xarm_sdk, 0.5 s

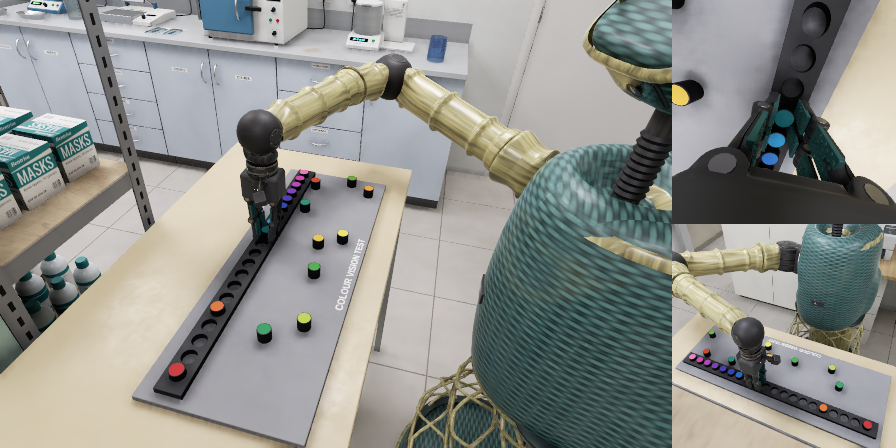R 672 -30 903, 0 -1 -100, 100 7 0, 22. Camera 315 646 1486, 22 -77 -60, -95 -31 4
arm.set_servo_cartesian([672.0, -30.1, 902.7, 179.8, 0.5, 94.0])
arm.set_gripper_position(170)

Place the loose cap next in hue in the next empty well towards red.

arm.set_servo_cartesian([671.8, -29.4, 902.4, 179.7, 0.5, 93.9])
arm.set_gripper_position(270)
